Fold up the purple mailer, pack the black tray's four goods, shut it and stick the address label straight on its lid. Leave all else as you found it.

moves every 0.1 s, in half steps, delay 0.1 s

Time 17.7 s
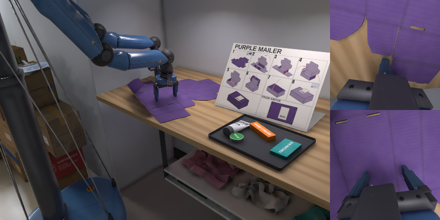C525 R485637579490597524593500537093e428560521 L475639642500600500407500464000e405553615

R502502501 L502508500500500502510
L502504501500500500505
hold
R500504500500500500500 L502502501500500500500
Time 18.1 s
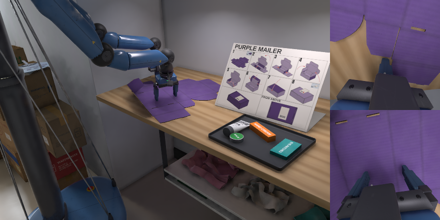C525 R486637580490597524593500537094e428560521 L475639642499600500407499464000e405554615

hold
R500506500 L504502501
R501512498 L506500501
R501518498 L508500500
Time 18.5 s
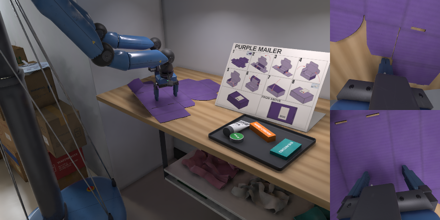C525 R486637580490597524593500537094e429560521 L475639642499600500407499464000e406553615

R501524498 L504502499500498500500
R501526498
L504504501500500500500
hold
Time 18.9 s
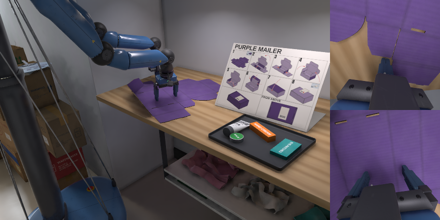C525 R486637580490597524593500537094e429560522 L475638641500600500407500463000e406552615

hold
hold
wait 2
L507504502
hold
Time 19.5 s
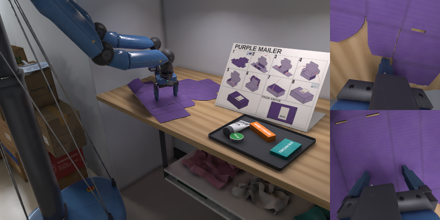C525 R486637580490597524593500537094e429560522 L475638641500600500407500464000e406553615

hold
hold
L505506503
hold
L508506498
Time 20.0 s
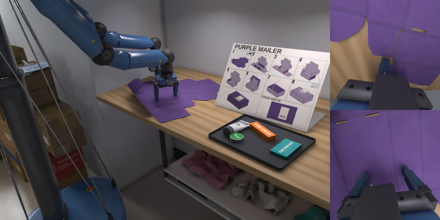C525 R486637580490597524593500537094e429560522 L475639642500600500407500464000e406552615

L510506491
L511504487
L511502487
R500526500 L511496485
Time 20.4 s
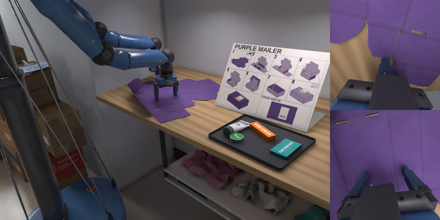C525 R486637580490597524593500537094e429560522 L476639641500600501407500463000e407552615

L511486485
L510480483494502499500
L510476481489502497500
L511474479480500493500
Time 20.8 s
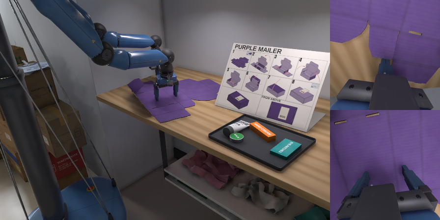C525 R486637580491597523593500537094e429560522 L477634640500600500407500464000e406553614

L514474474471500491500
L517480467467500490500
L520484462468500487500
L528490454477498481500
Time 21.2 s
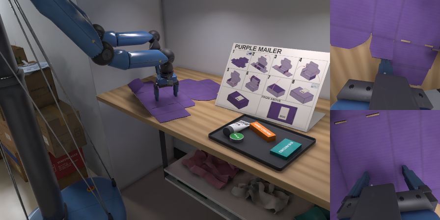C525 R486637580491597523593500537094e429560522 L479628634508598480407500464000e403555616

L534494446489494478500
L537502440499496486500
L534510438505498495500
L529526441509500502500
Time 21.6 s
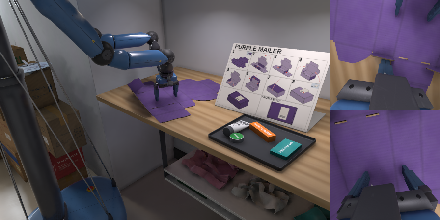C525 R486637580490597524593500537094e429560522 L485627622521594474408510461000e399558612

L525540451512500505500
L520546464511500503500
L513544478507500502500
L508528492
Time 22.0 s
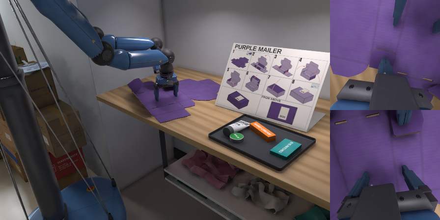C525 R486637580490597524593500537094e429560522 L489635612518597482408511462000e403556606

L504506501502500501500
L497472523507500504500
L487444546514500507500
L479444567518500508500
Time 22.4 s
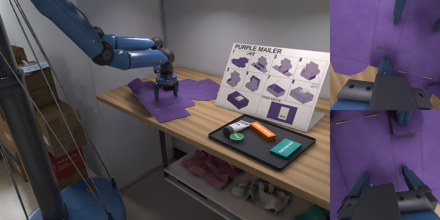C525 R486637580490597524593500537094e429560522 L487629616516598489408511463000e402557606

L474456578519500510500
L473454566513500519500
L478448546509500527500
L492466525505500519500
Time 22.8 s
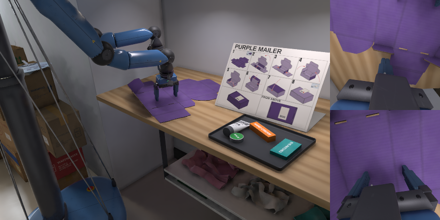C525 R486637580490597524593500537094e429560522 L481618629504600499407503464000e403556609

L500492510
hold
hold
hold
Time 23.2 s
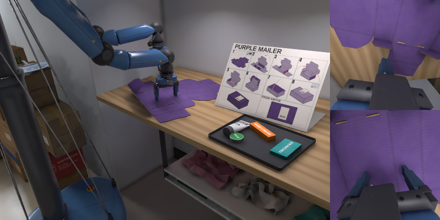C525 R486637580490597524593500537094e429560522 L480616630500600500407500463000e404555609

R498490492500500500460 L483498447489500497540
R497452478500500498460 L461496392480500493540
R497424447498500490460 L451510376477500491540
R489422414494502485500 L454526379477502491540
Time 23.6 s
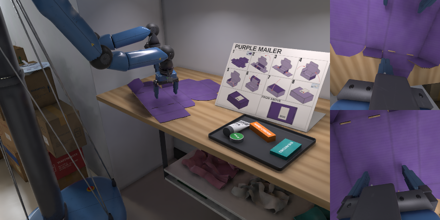C525 R486629574493597522593498537087e423565516 L474617612505599488407500463014e393563603

R483426395492504483460 L461556390480502493540
R476432393492504483460 L473582408485500496540
R455456400491504482460 L486580442489500497540
R432480407492504477460 L496562474495500497540
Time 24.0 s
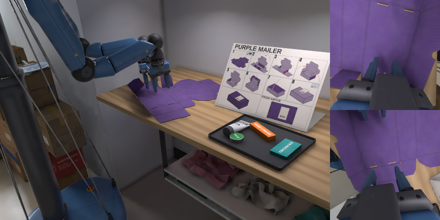C525 R481615554506598518593488535054e412570507 L468630593508597478407500464040e385567599

R413494414494502475460 L500550492498500499540
R404502420496502474467 L499542496500500500540
R412524433497502470500 L498526499500500500530
R434552448500502467500
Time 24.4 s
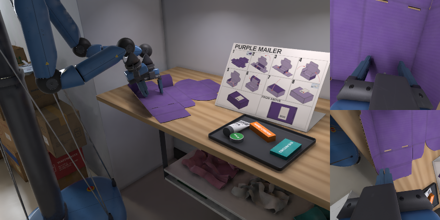C525 R462614536525596514590471533000e384573491 L470637592510597476407501464079e386567598

R470574477505500470500
R503586503508500473500
R534574514507500478500
R557550515506500484500
